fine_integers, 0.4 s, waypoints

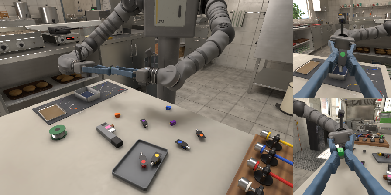R 541 -239 157, 26 96 0, 95 -26 17, 10. L 548 -206 164, -26 -97 0, -95 25 -18, 18. Camera 1241 33 415, -87 -13 -47, -15 99 -1
54069,-23892,15746,-13329,-12150,-15294,1026,54813,-20608,16440,9085,-14370,11541,1825

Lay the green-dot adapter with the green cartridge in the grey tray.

54108,-23676,15657,-13337,-12185,-15254,41,54830,-20469,16385,9042,-14364,11542,0
